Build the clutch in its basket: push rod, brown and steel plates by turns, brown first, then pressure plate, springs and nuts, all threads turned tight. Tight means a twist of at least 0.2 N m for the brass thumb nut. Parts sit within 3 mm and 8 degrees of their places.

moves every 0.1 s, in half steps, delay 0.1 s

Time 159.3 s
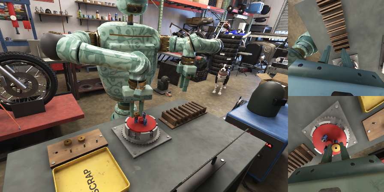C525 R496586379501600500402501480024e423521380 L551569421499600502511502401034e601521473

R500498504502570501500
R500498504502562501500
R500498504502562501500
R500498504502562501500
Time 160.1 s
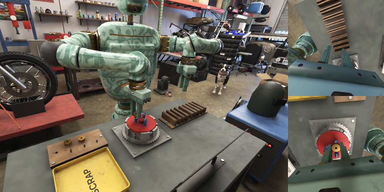C525 R496586379502600500432501573024e422527380 L551569421499600502511502401034e601521473

R503500503501562503500
R501500503501562503500
R500500500500500500500
hold
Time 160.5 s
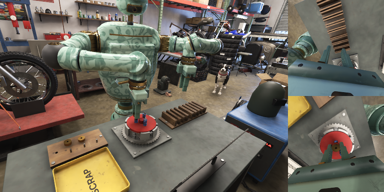C525 R496586379501600501467500594024e423530380 L551569421499600502511502401034e601521473

hold
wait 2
R502500501500500500500
R502500501500514500500
R502500501500526500500
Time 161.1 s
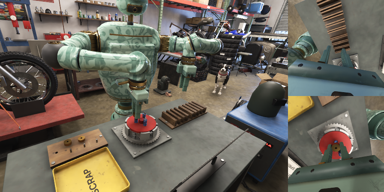C525 R496586379501600501456500590024e423529380 L551569421499600502511502401034e601521473

R502500501500520500500
hold
hold
R500500500500500500500
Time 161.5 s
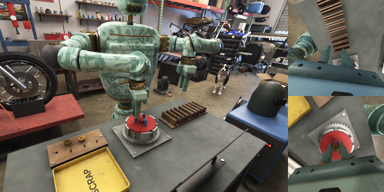C525 R496586379501600501467500594024e423530380 L551569421499600502511502401034e601521473

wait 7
R500500500500500500510
R500500500500500500508
hold
R496484500
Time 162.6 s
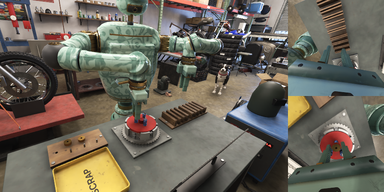C525 R496586379501600501467500594032e423530380 L551569421499600502511502401034e601521473

R489460500500494500500
R476458494500482500500
R462478488500470500506
R452496485500464500500
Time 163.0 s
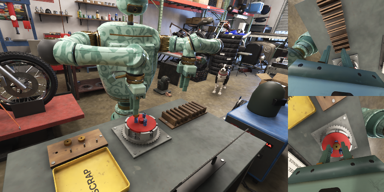C525 R492580378501600501458500591033e420526380 L551569421499600502511502401034e601521473

R450498485498462499500
R452498485500462500500
R452500485499462502500
R453502484499462502500
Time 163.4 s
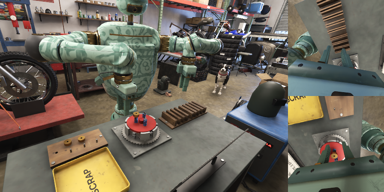C525 R482580374501600500434500575038e410523381 L551569421499600502511502401034e601521473

R452506485500462500500
R452510485500462500500
R454512486498462499500
R455514487497462501500
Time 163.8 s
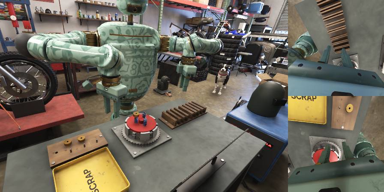C525 R471581370501600500415501553038e400522383 L551569421499600502511502401034e601521473

R454514486499462502500
R454514484500462500500
R454514484500462500500
R454516486499462502500
